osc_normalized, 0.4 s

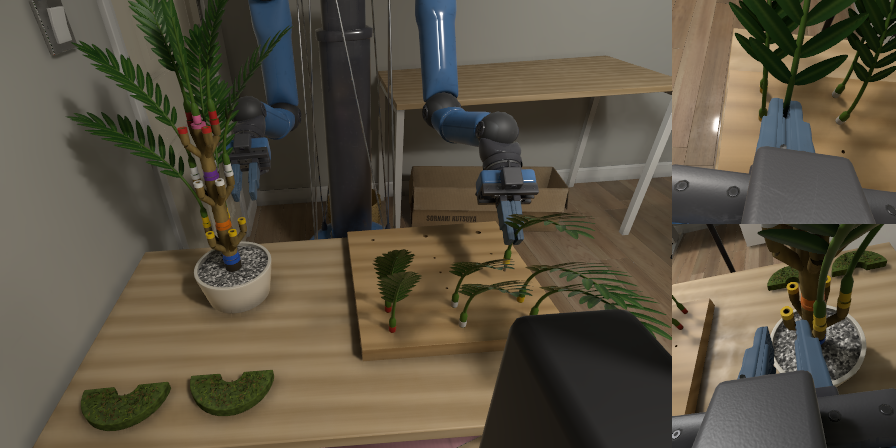R 553 -288 894, 91 -4 -41, -5 -100 -1, 22. L 718 184 841, 82 -15 -54, -19 -98 0, 4. Base. Camera 1266 -165 1264, -84 6 -55, 11 99 -6

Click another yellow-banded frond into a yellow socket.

[0.085, 0.366, -0.110, -0.004, 0.001, 0.465, 0.52, -0.074, -0.235, 0.016, 0.006, 0.002, -0.450, 1.00, 0.000, 0.000, 0.000]
